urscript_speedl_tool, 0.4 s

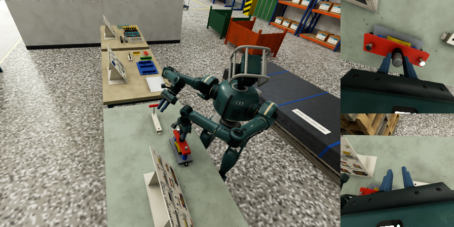R -18 727 896, -54 74 -39, -59 0 81, 26. L 133 866 797, 0 100 0, -37 0 93, 32. Base. Camera 1024, 4 65 76, 100 -6 0

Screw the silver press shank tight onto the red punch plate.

speedl(in_tool([0.000, 0.000, 0.000, 0.00, 0.00, 0.00]), a=5) # right
rq_move(196) # right
speedl(in_tool([0.000, 0.000, 0.000, 0.00, 0.00, -0.10]), a=5) # left
rq_move(255) # left
set_base([0.000, 0.000, 0.000])
